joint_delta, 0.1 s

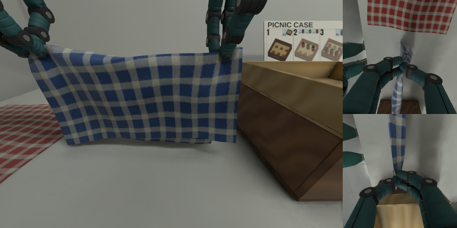R joints 107 53 -63 120 101 -97 90, 384 -73 988, 0 0 -100, 100 1 0, 0, tips 0 -6 145, 12 3 146, -12 2 146. L joints 122 79 -87 127 -71 82 73, 383 192 990, 0 0 -100, 100 1 0, 0, tips 0 8 144, 12 -2 145, -12 -1 145. Torso joints 431. Base. Head 0 30. Camera 193 0 992, 87 0 -50, 0 -100 0

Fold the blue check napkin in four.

R499500500500500500500500t500529481i500478487m500479488 L498500499501498498500500t500474483i500520488m500520488 B500500500
